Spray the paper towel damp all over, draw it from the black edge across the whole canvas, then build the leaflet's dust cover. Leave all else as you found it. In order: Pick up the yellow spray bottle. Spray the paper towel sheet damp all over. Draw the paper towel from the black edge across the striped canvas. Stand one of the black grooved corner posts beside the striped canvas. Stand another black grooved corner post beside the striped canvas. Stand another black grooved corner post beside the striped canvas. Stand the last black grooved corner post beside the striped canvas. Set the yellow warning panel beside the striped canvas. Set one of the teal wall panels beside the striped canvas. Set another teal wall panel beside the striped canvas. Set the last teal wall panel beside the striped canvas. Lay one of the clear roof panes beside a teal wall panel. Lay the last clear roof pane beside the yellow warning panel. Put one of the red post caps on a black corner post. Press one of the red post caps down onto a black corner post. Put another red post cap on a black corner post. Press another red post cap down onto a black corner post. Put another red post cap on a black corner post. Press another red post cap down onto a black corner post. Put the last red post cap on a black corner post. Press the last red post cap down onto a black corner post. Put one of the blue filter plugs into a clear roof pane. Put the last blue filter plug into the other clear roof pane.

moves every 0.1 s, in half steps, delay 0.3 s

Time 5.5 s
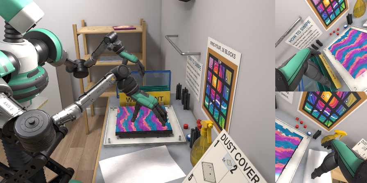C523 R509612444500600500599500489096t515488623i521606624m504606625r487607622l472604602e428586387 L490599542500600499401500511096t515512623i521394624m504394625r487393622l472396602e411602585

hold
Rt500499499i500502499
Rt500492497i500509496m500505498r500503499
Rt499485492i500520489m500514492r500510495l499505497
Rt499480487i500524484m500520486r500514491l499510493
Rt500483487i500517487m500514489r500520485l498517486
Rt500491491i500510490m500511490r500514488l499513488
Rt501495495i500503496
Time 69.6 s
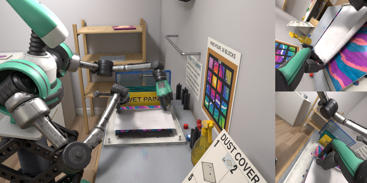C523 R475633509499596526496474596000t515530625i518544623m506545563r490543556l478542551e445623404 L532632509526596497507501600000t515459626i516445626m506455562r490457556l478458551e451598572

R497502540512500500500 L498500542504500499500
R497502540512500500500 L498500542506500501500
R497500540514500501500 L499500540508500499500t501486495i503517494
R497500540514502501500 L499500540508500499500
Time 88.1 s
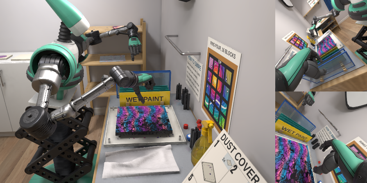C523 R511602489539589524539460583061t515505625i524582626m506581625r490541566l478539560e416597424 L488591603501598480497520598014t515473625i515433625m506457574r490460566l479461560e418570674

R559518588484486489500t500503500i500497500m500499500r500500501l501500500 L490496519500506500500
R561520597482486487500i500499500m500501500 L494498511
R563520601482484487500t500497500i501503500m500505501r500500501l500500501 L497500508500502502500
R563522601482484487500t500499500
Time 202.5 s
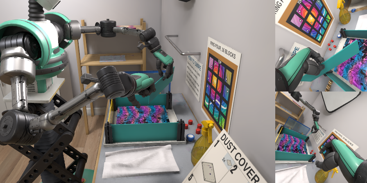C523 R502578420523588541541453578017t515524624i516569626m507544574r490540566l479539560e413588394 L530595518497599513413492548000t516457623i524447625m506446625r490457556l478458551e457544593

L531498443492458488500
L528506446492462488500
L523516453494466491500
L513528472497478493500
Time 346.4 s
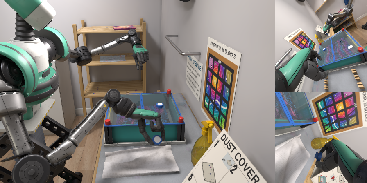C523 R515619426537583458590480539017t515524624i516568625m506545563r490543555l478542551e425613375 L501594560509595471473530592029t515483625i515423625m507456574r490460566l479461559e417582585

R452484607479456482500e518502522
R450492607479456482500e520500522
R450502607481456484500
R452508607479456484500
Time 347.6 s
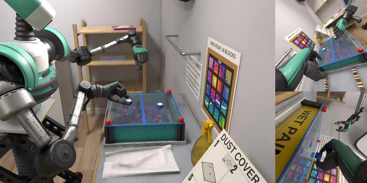C523 R487614493590543490514494599017t515524624i516568625m506545563r490543555l478542551e435615394 L501594560509595472473530592029t515483625i515423625m507456574r490460566l479461559e417582585

R500508502
hold
hold
hold
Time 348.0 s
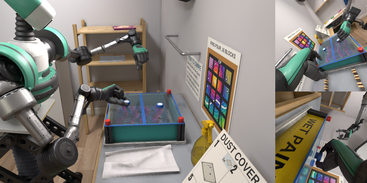C523 R485618499592540496506497600017t515524624i516568625m506545563r490543555l478542551e436615395 L501594560509595472473530592029t515483625i515423625m507456574r490460566l479461559e417582585

R498500500
R494502499502498500500
R492504499
R492506497
R494508499
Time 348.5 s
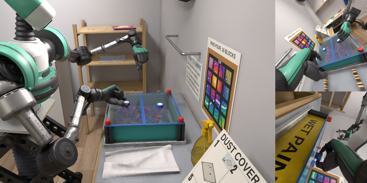C523 R485619499592540497505497600017t515524624i516568625m506545563r490543555l478542551e436615394 L501594560509595471473530592029t515483625i515423625m507456574r490460566l479461559e417582585

R498510500
R500510500
R500510500
R498512500
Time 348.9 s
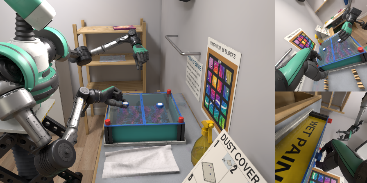C523 R484621498592540497505497600017t515524624i516568625m506545563r490543555l478542551e434615393 L501594560509595471473530592029t515483625i515423625m507456574r490460566l479461559e417582585

R498512500
R500508500
Rt504517496
hold
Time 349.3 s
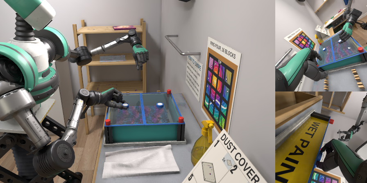C523 R483623498592540497505496600017t514524624i516568625m506545563r490543555l478542551e434616393 L501594560509595471473530592029t515483625i515423625m507456574r490460566l479461559e417582585

hold
R500502500t503508498i501492498
R500500500t500501500i500500501
Rt500499500i500501500
Rt500498500i500501500
Rt500498500i500502499
Rt500497500i500503500
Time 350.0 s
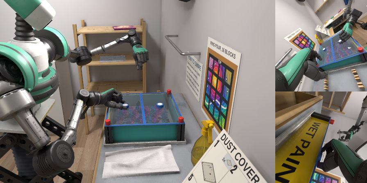C523 R483623498592540497505497600019t513523624i515569626m506545563r490543555l478542551e433616393 L501594560509595471473530592029t515483625i515423625m507456574r490460566l479461559e417582585

Rt501493500i500508500m500499504r500498504l500499503
R500498500t502492500i500509500m500499506
Rt503492500i500508499m500500506r500498507l501498506
Rt503494500i500503499m500500506r500500504
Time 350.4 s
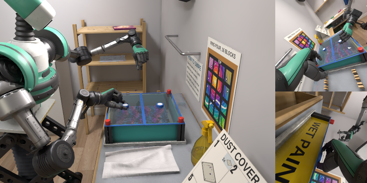C523 R483623498592540497505497600022t513521624i515572626m506545563r490543556l478542551e433616393 L501594560509595471473530592029t515483625i515423625m507456574r490460566l479461559e417582585

R500484498t504492500i500503500m500500505r500500504l500500503
R500458498t504489500i500504501m500499504l500500502
R501424494502500502500t501494500r500500502l500500502
R500400490t499500500i500502500m500500501r500500502
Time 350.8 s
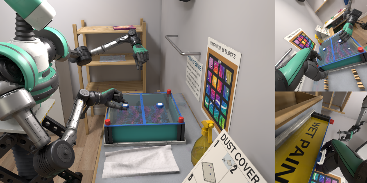C523 R483623498592540497505497600033t514514624i515580625m506544571r490541562l479539557e434616393 L501594560509595471473530592029t515483625i515423625m507456574r490460566l479461559e417582585

R501384484503500505500m500500501e544472516
R502378478503502507500t499503501r500499501
R505378470502502509500t499502500
R512382459504502511500
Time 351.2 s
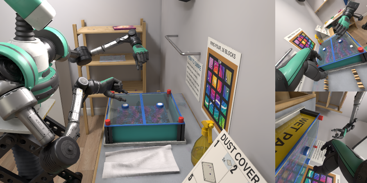C523 R483603496591542498505495600041t516507624i515584625m506544574r490541565l478539559e440612396 L501594560509595471473530592029t515483625i515423625m507456574r490460566l479461559e417582585

R525396442507504518500
R541420420508506524500
R550450404509506530500
R552476392512506533500
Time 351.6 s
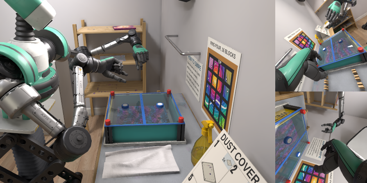C523 R486579488587550498507492599039t515510624i515584625m506543574r490540566l478539559e449605399 L501594560509595471473530592029t515483625i515423625m507456574r490460566l479461559e417582585

R540490383514506535500
R514494379514506535500
R487496382512506535500
R464502386512506535500e454512451
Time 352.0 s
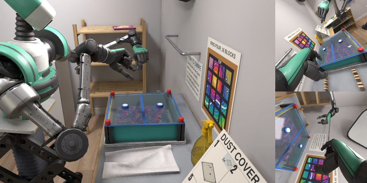C523 R495572466573569500513486598039t515510624i515584625m506543574r490540566l478539559e447603388 L501594560509595471473530592029t515483625i515423625m507456574r490460566l479461559e417582585

R453518392510506532500e439524458
R453542400509506530500e419536463
R463564414507506528500e403542472
R478582433506504521500e395544485
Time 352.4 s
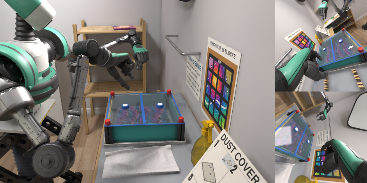C523 R490573445557582504520481596039t515509624i515584625m506543574r490540566l478539559e440604379 L501594560509595471473530592029t515483625i515423625m507456574r490460566l479461559e417582585

R488578455503502515500e409536495
R495562475502502511500
R498538487
R501520494
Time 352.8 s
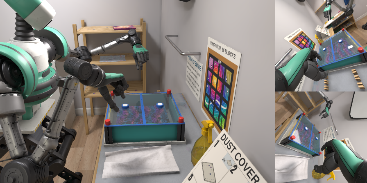C523 R483587428542590508525480595039t515509624i515584625m506543574r490540566l478539559e421613373 L501594560509595471473530592029t515483625i515423625m507456574r490460566l479461559e417582585

R501510496500500502500
hold
hold
hold
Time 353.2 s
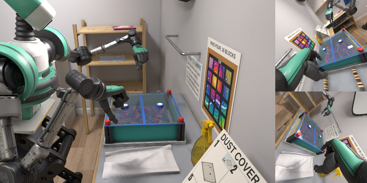C523 R483594426539591508527480594039t515509624i515584625m506543574r490540566l478539559e411616374 L501594560509595471473530592029t515483625i515423625m507456574r490460566l479461559e417582585

hold
hold
hold
hold
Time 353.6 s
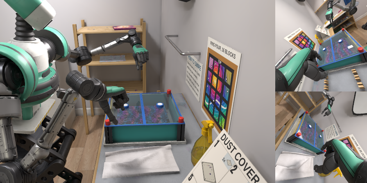C523 R483595425539592508527480594039t515509624i515584625m506543574r490540566l478539559e411617374 L501594560509595471473530592029t515483625i515423625m507456574r490460566l479461559e417582585

hold
hold
hold
hold
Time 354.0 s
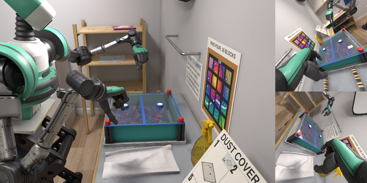C523 R483595425539592508527480594039t515509624i515584625m506543574r490540566l478539559e411616374 L501594560509595471473530592029t515483625i515423625m507456574r490460566l479461559e417582585

done
